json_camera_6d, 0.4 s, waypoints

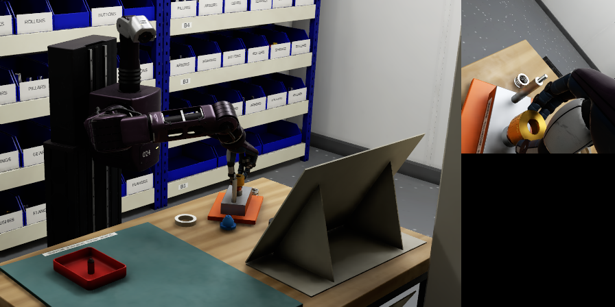R 19 57 1953, -4 95 31, 55 -24 80, 29, tips 12 16 104, 20 57 105, 5 58 106, -9 35 47, -18 34 43. Base. Camera 759, 4 -95 -31
{"arm": {"position": [0.019, 0.057, 1.953], "rotation": [-0.833, -0.204, 0.514, 0.552, -0.241, 0.798], "gripper": 0.029, "thumb": [0.012, 0.016, 0.104], "index": [0.020, 0.057, 0.105], "middle": [0.005, 0.058, 0.106], "ring": [-0.009, 0.035, 0.047], "little": [-0.018, 0.034, 0.043]}, "base": [0.000, 0.000, 0.000]}

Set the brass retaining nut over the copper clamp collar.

{"arm": {"position": [0.019, 0.066, 1.955], "rotation": [-0.833, -0.203, 0.515, 0.552, -0.241, 0.798], "gripper": 0.015, "thumb": [0.014, 0.034, 0.100], "index": [0.019, 0.050, 0.103], "middle": [0.005, 0.048, 0.102], "ring": [-0.009, 0.036, 0.047], "little": [-0.018, 0.034, 0.043]}, "base": [0.000, 0.000, 0.000]}
